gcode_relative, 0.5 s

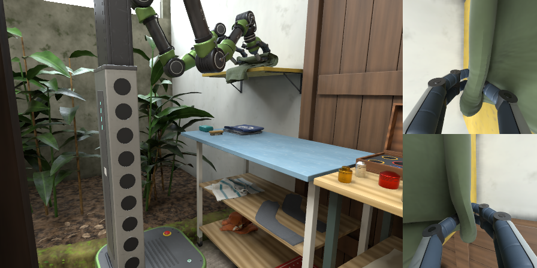R 677 -67 1258, 91 11 -39, 39 5 92, 4, tips 0 -14 147, 12 7 148, -12 7 147. L 684 120 1258, 90 -17 -39, -39 7 -92, 3, tips 0 13 146, 12 -7 148, -12 -7 147. Base. Camera -349 -1060 1073, 51 84 -18, 85 -52 0

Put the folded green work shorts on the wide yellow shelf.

T1 G91 G1 X50.5 Y-2.0 Z-6.6 A-0.3 B5.4 C-0.1 S0.0
T2 G91 G1 X51.4 Y-2.1 Z-6.6 A1.0 B5.4 C0.0 S0.0
